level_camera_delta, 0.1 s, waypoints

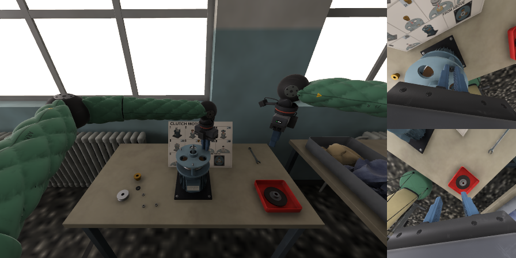R 324 338 479, 0 100 0, 64 0 77, 46. L 60 470 604, 0 100 0, 77 0 -63, 12. Base. Head 0 30. Camera 710, 0 51 86, 100 0 0

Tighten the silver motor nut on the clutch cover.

R500500500 L500500500500500500488 B500500500 E495502
